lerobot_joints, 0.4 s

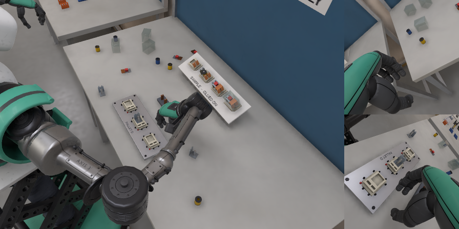R joints 106 89 -105 103 126 -75 -81, 393 -355 86, 2 1 -100, 4 100 1, 35, tips 15 22 124, 24 72 126, 6 72 125, -10 40 66, -21 39 59. L joints 73 116 -60 126 105 -53 -4, 376 412 185, 1 0 -100, -97 26 -1, 39, tips 15 -20 124, 21 -74 125, 4 -74 125, -12 -75 122, -28 -77 109. Torso joints 256. Base. Camera -35 -720 846, 49 40 -77, 65 -76 2
{"right_j1.pos": 106.3, "right_j2.pos": 89.2, "right_j3.pos": -105.5, "right_j4.pos": 103.3, "right_j5.pos": 125.7, "right_j6.pos": -74.6, "right_j7.pos": -80.8, "right_grip.pos": 36, "right_thumb_x.pos": 14.5, "right_thumb_y.pos": 22.1, "right_thumb_z.pos": 124.5, "right_index_x.pos": 23.8, "right_index_y.pos": 71.7, "right_index_z.pos": 125.8, "right_middle_x.pos": 6.4, "right_middle_y.pos": 72.0, "right_middle_z.pos": 125.4, "right_ring_x.pos": -9.8, "right_ring_y.pos": 40.0, "right_ring_z.pos": 65.9, "right_little_x.pos": -21.4, "right_little_y.pos": 39.2, "right_little_z.pos": 59.2, "left_j1.pos": 72.6, "left_j2.pos": 116.2, "left_j3.pos": -60.3, "left_j4.pos": 125.6, "left_j5.pos": 105.0, "left_j6.pos": -53.1, "left_j7.pos": -3.6, "left_grip.pos": 41, "left_thumb_x.pos": 15.0, "left_thumb_y.pos": -19.6, "left_thumb_z.pos": 124.4, "left_index_x.pos": 21.0, "left_index_y.pos": -73.9, "left_index_z.pos": 125.4, "left_middle_x.pos": 4.1, "left_middle_y.pos": -74.2, "left_middle_z.pos": 125.3, "left_ring_x.pos": -12.4, "left_ring_y.pos": -75.1, "left_ring_z.pos": 121.7, "left_little_x.pos": -27.5, "left_little_y.pos": -76.9, "left_little_z.pos": 109.2, "t1.pos": 255.5, "forward.pos": 0.0, "left.pos": 0.0, "turn_left.pos": 0.0}

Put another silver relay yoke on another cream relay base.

{"right_j1.pos": 105.7, "right_j2.pos": 81.3, "right_j3.pos": -108.4, "right_j4.pos": 78.8, "right_j5.pos": 129.2, "right_j6.pos": -89.5, "right_j7.pos": -104.1, "right_grip.pos": 36, "right_thumb_x.pos": 14.7, "right_thumb_y.pos": 21.9, "right_thumb_z.pos": 124.5, "right_index_x.pos": 23.8, "right_index_y.pos": 71.8, "right_index_z.pos": 125.8, "right_middle_x.pos": 6.4, "right_middle_y.pos": 72.2, "right_middle_z.pos": 125.4, "right_ring_x.pos": -9.9, "right_ring_y.pos": 39.9, "right_ring_z.pos": 65.9, "right_little_x.pos": -21.2, "right_little_y.pos": 39.3, "right_little_z.pos": 59.2, "left_j1.pos": 72.5, "left_j2.pos": 116.2, "left_j3.pos": -60.5, "left_j4.pos": 125.6, "left_j5.pos": 104.9, "left_j6.pos": -53.0, "left_j7.pos": -3.6, "left_grip.pos": 41, "left_thumb_x.pos": 15.2, "left_thumb_y.pos": -19.3, "left_thumb_z.pos": 124.5, "left_index_x.pos": 20.9, "left_index_y.pos": -73.8, "left_index_z.pos": 125.5, "left_middle_x.pos": 4.1, "left_middle_y.pos": -74.8, "left_middle_z.pos": 125.3, "left_ring_x.pos": -12.4, "left_ring_y.pos": -75.5, "left_ring_z.pos": 121.6, "left_little_x.pos": -27.3, "left_little_y.pos": -77.2, "left_little_z.pos": 109.1, "t1.pos": 256.5, "forward.pos": 0.0, "left.pos": 0.0, "turn_left.pos": 0.0}
